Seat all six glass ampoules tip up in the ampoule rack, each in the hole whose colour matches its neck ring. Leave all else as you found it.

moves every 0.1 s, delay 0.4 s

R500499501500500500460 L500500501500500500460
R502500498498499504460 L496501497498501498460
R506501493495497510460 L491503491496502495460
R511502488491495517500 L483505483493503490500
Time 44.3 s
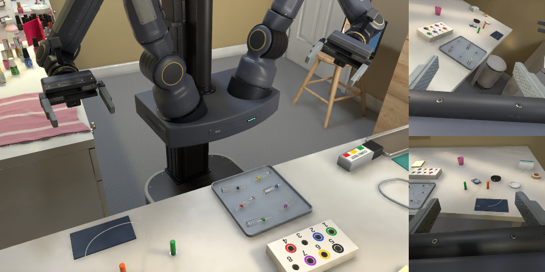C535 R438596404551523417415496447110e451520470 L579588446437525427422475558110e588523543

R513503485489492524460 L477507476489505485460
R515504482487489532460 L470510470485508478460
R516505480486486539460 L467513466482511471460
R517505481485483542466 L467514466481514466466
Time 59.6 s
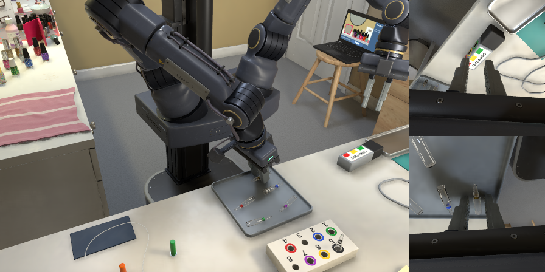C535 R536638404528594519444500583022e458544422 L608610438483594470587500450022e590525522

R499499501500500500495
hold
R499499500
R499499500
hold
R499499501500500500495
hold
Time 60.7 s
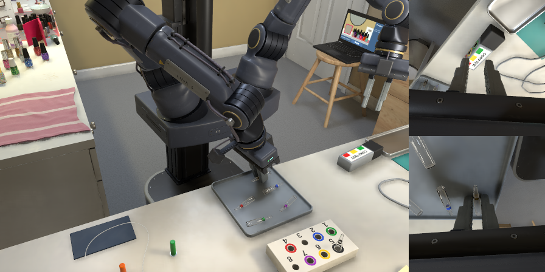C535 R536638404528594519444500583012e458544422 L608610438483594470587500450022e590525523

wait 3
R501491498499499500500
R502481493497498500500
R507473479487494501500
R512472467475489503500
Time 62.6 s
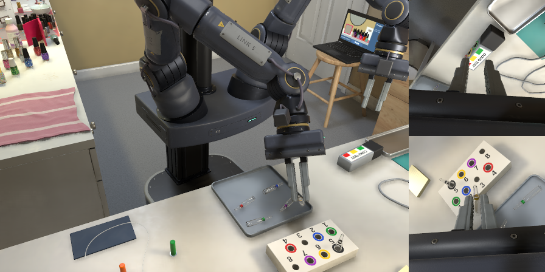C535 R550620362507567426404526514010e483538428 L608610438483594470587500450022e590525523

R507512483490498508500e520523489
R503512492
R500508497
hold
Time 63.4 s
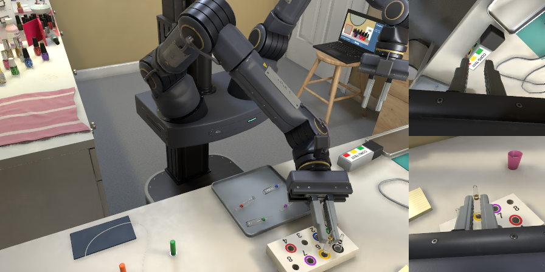C535 R557624346500534406400500499010e502551422 L608610438483594470587500450022e590525523

R499500500
R499501500
R499503500
R499504500
R499504500
R499504501
R499505501
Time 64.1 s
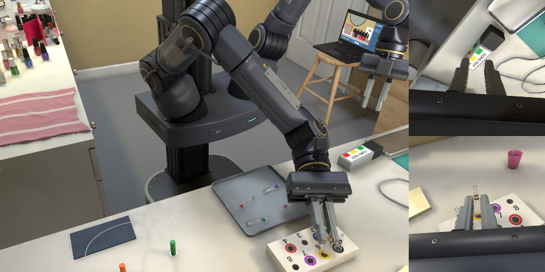C535 R557625345501534406400500499010e502552422 L608610438483594470587500450022e590525523

R499505501
R499505500
R500505500
R500505500
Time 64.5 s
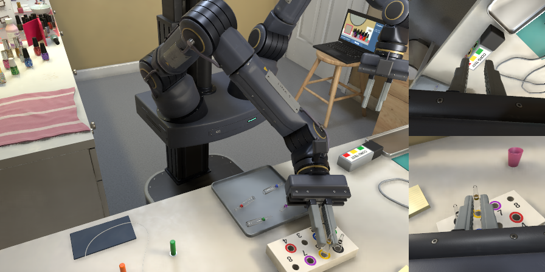C535 R556627345500534406400500499010e503553421 L608610438483594470587500450022e590525523

R499505501
R499504501
hold
hold
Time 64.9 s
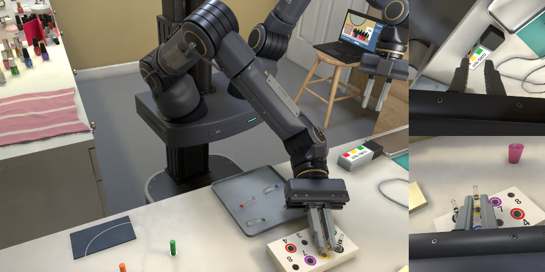C535 R556629345500534406400500499010e504554421 L608610438483594470587500450022e590525523

hold
R500499501500500500508
hold
hold
R499499500
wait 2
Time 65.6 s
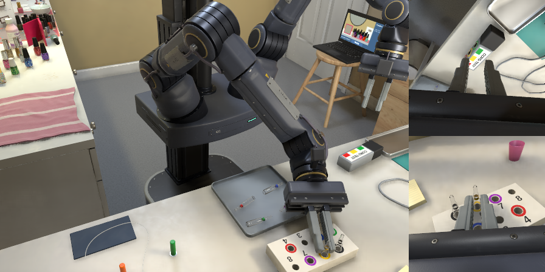C535 R556631345500534406400500499010e504555420 L608610438483594470587500450022e590525523

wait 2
R499493509
R499487518501500499500
R497481526508501494500
R494480528518503489504
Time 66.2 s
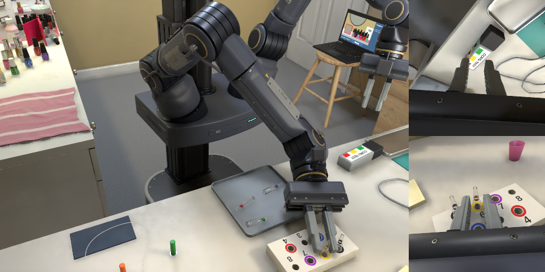C535 R556631345500534406400500499018e504555420 L608610438483594470587500450022e590525523

R492484524527505485500
R492492519532506483500e459483501
R492495516534508482500e460492496
R491496516534509483500e463498493
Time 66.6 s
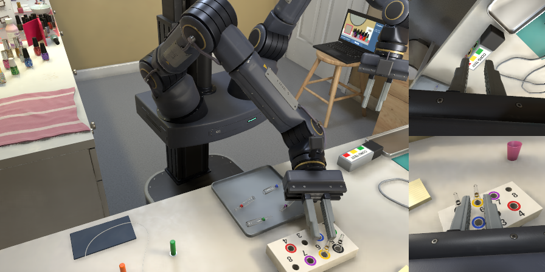C535 R556627351501538407400503500018e502550423 L608610438483594470587500450022e590525523

R491496517535510484500e468504490
R489496518536511486500e472510487
R488497519537513488500e477515484
R488499520537513490500
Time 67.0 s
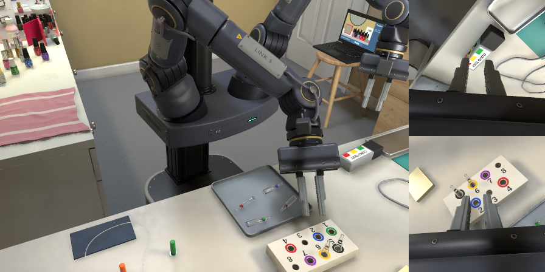C535 R553622361507575434404524517018e482541424 L608610438483594470587500450022e590525523

R488502521538514491500
R489505522536513493500
R493511521531511496500
R496516518524508498500
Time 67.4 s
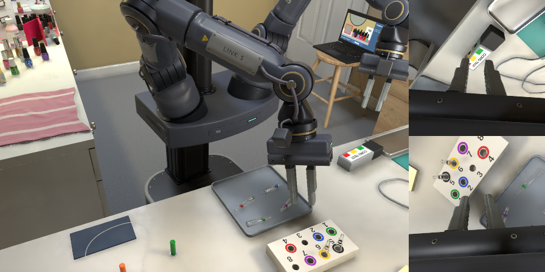C535 R548621368516596475415526545022e472546419 L608610438483594470587500450022e590525523

R500517513515505499500
R501514508
R501508504
R500503502500500500500
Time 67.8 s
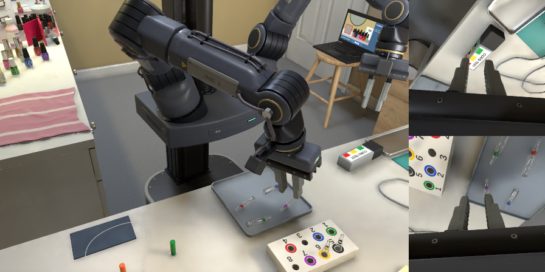C535 R545624376523596517426506567022e470555412 L608610438483594470587500450022e590525523

hold
hold
R501505502
R503511504
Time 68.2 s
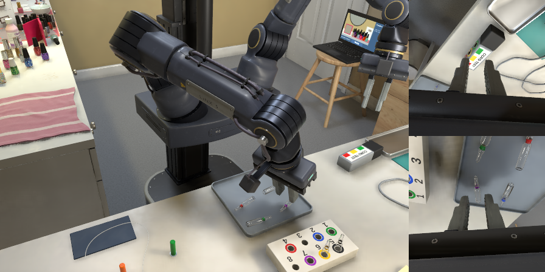C535 R545629379525594525428501569022e470557411 L608610438483594470587500450022e590525523

R504517506
R504518506
R503514505
R502509504500500500495
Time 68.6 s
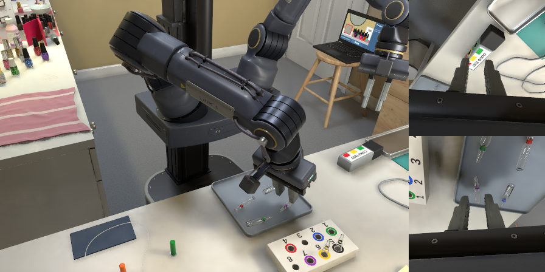C535 R546629379525594525428501569022e470557411 L608610438483594470587500450022e590525523

R501505503
hold
hold
R500499501500500500495
